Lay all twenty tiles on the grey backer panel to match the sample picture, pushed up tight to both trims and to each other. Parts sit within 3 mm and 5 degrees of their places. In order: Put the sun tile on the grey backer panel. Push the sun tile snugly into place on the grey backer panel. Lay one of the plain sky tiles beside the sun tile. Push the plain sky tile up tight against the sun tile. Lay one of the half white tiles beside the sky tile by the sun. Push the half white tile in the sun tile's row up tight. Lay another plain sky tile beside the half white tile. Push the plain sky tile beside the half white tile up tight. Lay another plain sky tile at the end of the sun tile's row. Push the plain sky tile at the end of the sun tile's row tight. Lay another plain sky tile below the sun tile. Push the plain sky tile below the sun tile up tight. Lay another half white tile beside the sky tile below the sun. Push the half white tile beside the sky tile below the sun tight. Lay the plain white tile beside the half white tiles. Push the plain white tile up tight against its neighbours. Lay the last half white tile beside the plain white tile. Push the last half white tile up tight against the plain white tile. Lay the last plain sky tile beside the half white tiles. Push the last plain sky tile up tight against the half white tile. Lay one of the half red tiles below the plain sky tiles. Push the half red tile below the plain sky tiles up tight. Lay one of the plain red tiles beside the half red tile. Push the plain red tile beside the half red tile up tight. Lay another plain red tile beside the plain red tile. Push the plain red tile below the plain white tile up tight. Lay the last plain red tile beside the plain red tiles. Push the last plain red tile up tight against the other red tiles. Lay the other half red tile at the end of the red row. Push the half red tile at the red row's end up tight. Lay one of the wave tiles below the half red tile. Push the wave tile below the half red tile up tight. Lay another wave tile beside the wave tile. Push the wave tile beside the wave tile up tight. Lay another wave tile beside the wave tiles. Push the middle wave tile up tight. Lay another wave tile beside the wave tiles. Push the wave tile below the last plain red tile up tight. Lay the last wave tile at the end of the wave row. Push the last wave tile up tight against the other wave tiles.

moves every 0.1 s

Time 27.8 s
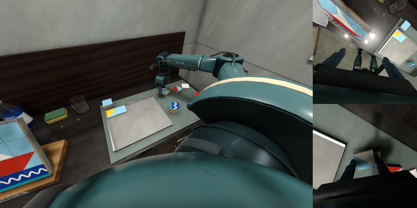C546 R509614389500600500533500594054e568547345 L404533284501600500571500571110e392501214 E455546

R476499483500463500500
R474499482500461500500
R475500482500462500500
R475500482500462500500
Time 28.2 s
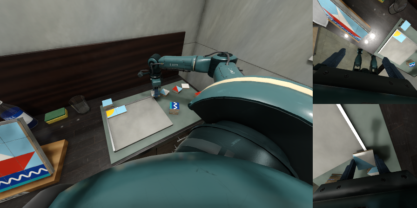C546 R497614381500600500474500597054e564547346 L404533284501600500571500571110e392501214 E455546

R476500483500462499500
R475500483499461499500
R474500482499461500500
R475500482500462500500
